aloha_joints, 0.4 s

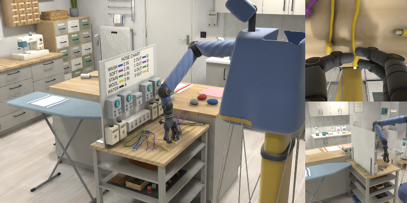R joints 84 28 -123 105 -58 -6 -98, 595 -118 34, -14 1 -99, -12 -99 1, 3, tips 0 -16 158, 15 6 160, -15 14 161. Torso joints 893. Base. Camera -516 1993 1134, 49 -81 -32, -86 -51 -2
[1.467, 0.484, -2.143, 1.839, -1.021, -0.110, -1.705, 0.02, 0.000, -0.016, 0.158, 0.015, 0.006, 0.160, -0.015, 0.014, 0.161, 0.893, 0.000, 0.000, 0.000]

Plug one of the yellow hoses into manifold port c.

[1.515, 0.590, -2.054, 1.868, -1.045, 0.021, -1.491, 0.00, 0.000, -0.007, 0.153, 0.015, -0.003, 0.155, -0.015, 0.003, 0.155, 0.896, 0.000, 0.000, 0.000]
